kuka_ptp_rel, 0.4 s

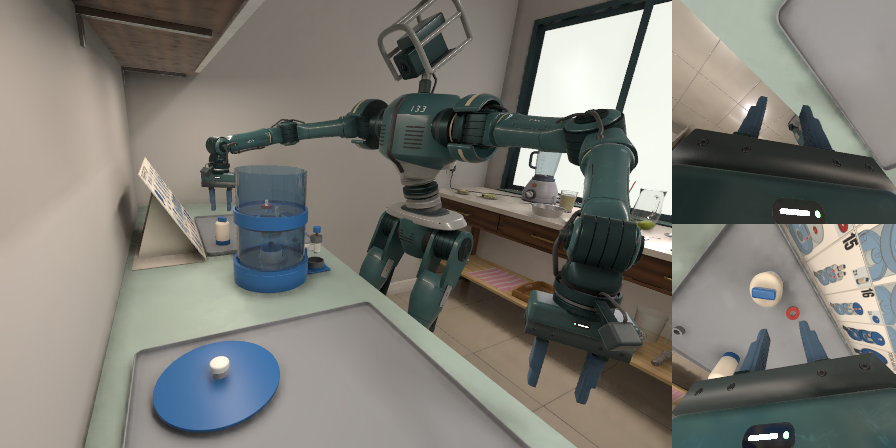R joints 77 49 -85 63 -95 81 -43, 553 -396 119, -1 1 -100, 83 -55 -1, 42. L joints 91 70 -122 56 -70 64 6, 429 617 84, 1 -1 -100, 42 -91 1, 46. Torso joints 430. Base. Camera 913 715 407, -59 -75 -28, -80 60 6

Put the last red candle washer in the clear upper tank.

R: PTP_REL {A1 -6.18, A2 -3.44, A3 -0.41, A4 -9.97, A5 -0.05, A6 -7.23, A7 -4.90}
L: PTP_REL {A1 0.02, A2 0.04, A3 0.00, A4 0.05, A5 -0.03, A6 -0.01, A7 0.02}
